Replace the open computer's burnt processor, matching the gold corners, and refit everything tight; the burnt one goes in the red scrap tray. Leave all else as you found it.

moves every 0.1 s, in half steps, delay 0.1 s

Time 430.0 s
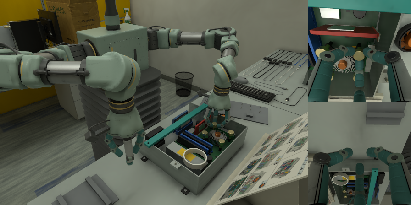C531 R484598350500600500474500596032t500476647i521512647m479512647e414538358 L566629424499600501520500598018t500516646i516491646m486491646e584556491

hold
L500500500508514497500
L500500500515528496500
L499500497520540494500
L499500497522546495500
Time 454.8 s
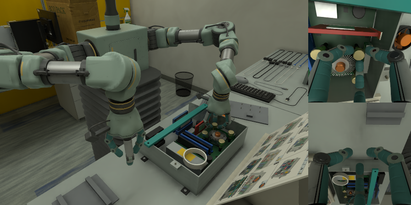C531 R484599350500600500474500596032t500476647i521512647m479512647e414538358 L566629423505599516516483597027t500521647i519489647m481489646e578548479

Lt500495500i495503500m504502501
hold
Lt500495500i499500500m504502500
Lt500500499i500500499m505503500
Lm505503500
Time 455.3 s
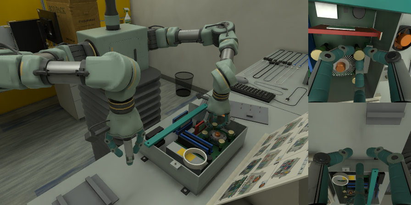C531 R484599350500600500474500596032t500476647i521512647m479512647e414538358 L566629423505599516516483597022t500518647i518490648m484491647e578548479

Lt500493497i489506495m508505496
Lt500487495i483510492m512507492
Lt500486495i481510491m513508491
L498496504500524504500t500488495
L498496504504568511500i483510492
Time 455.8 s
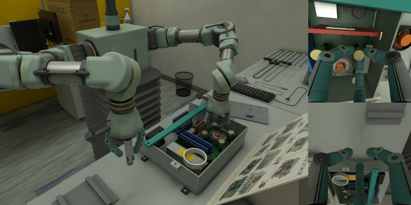C531 R485599350500600500474500596032t500476647i521512647m479512647e414538358 L567629423505599516516483597019t500517646i517490647m487492647e578548479

L499496502505606518500i484511492m514508492
L501498503506628520500i485512492m515507492
L501498503505634522500
L500498504505636522500i486513491m516506492
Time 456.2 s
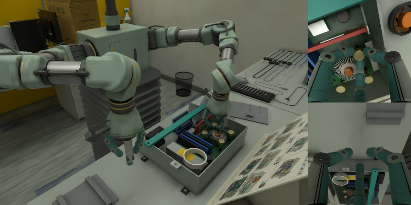C531 R485599350500600500474500596032t500476647i521512647m479512647e414538358 L566629423504599517563484576019t500516646i515489647m485493647e577547479

L500498504507636523500
L500498504507636523500t500488495i485515490m517506491
L500498504507636523500t500487494i483516488m519507489
L500498504507636523500t500486493i481517487m522508488
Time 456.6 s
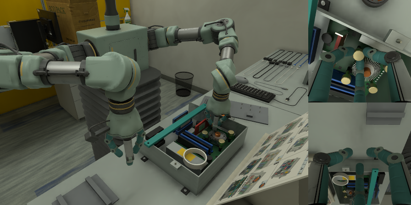C531 R484599350500600500474500596032t500476647i521512647m479512647e414538358 L566629423505599516600494506018t500516646i516489648m485493647e577545478

L501498507508636521500t500486493i479518485m522509487
L501498507508636521500
L501496507508636521500
L501498507507636523500
